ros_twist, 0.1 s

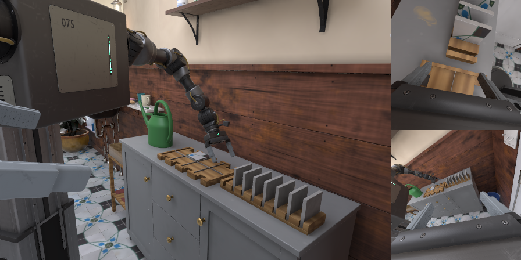R 344 -348 435, 35 87 -34, 86 -44 -26, 110. L 378 559 107, 47 -34 -82, -58 -82 0, 110. Base. Camera 536 -524 505, -26 94 -24, 96 27 2

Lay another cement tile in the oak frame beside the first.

right_twist: {linear: {x: 0.000, y: 0.000, z: 0.000}, angular: {x: 0.00, y: 0.00, z: 0.00}}
right_gripper: {position: 0.110}
left_twist: {linear: {x: 0.106, y: -0.109, z: -0.016}, angular: {x: -0.43, y: -0.56, z: -0.03}}
left_gripper: {position: 0.110}
cmd_vel: {linear: {x: 0.000, y: 0.000}, angular: {z: 0.00}}
